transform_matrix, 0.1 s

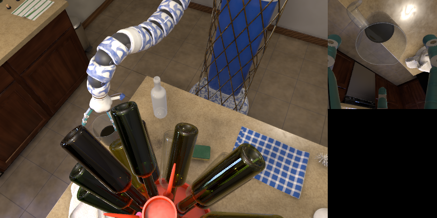R 949 -323 200, 21 -7 -97, 92 36 17, 142, tips 0 -82 147, 71 41 147, -71 41 147. Camera 1244 185 1102, -44 -27 -86, -47 88 -4
matrix: -0.342 0.915 0.213 0.949 0.929 0.363 -0.069 -0.323 -0.141 0.174 -0.975 0.200; gripper: 0.142; thumb: 0.000 -0.082 0.147; index: 0.071 0.041 0.147; middle: -0.071 0.041 0.147

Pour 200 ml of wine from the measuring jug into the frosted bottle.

matrix: -0.318 0.931 0.178 0.945 0.944 0.328 -0.028 -0.313 -0.085 0.159 -0.984 0.198; thumb: 0.000 -0.081 0.147; index: 0.072 0.041 0.146; middle: -0.072 0.041 0.146
